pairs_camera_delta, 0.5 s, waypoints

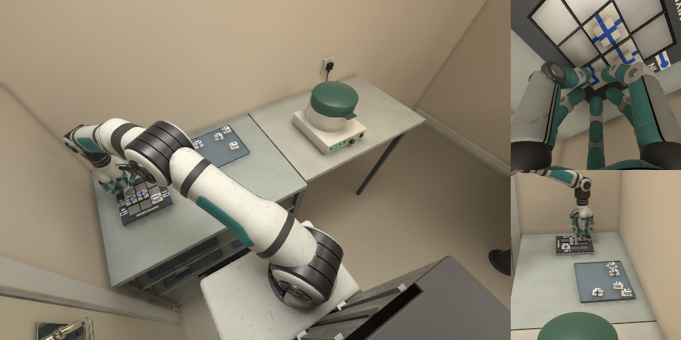R -504 59 860, 1 59 81, -87 41 -29, 28, tips 0 -24 147, 23 -8 147, 13 17 146, -12 17 146, -21 -7 146. Base. Camera 790, 0 -60 -80

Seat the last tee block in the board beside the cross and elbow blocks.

position x=+136 y=-134 z=+79 rotation rx=-0.3 ry=+0.0 rz=+0.6 grip=+12 thumb thumb_x=+0 thumb_y=-4 thumb_z=+0 index index_x=+3 index_y=-1 index_z=-1 middle middle_x=+4 middle_y=+5 middle_z=+0 ring ring_x=-4 ring_y=+5 ring_z=+0 little little_x=-5 little_y=-2 little_z=+0 | base forward=+0 left=+0 turn_left=+0.0
